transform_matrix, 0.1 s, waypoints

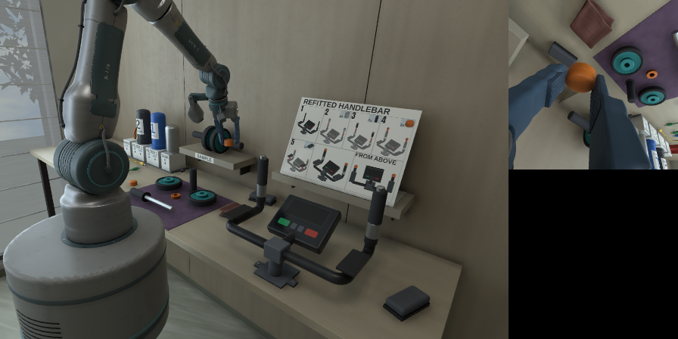R 511 -138 311, 35 -1 -94, -17 98 -7, 35. Base. Camera -511 -549 579, 91 26 -32, 29 -96 4
matrix: -0.921 -0.166 0.352 0.511 -0.180 0.984 -0.007 -0.138 -0.345 -0.069 -0.936 0.311; gripper: 0.035
base: 0.000 0.000 0.000

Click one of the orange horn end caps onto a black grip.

matrix: -0.923 0.115 0.367 0.494 0.089 0.992 -0.088 -0.220 -0.375 -0.049 -0.926 0.325; gripper: 0.026
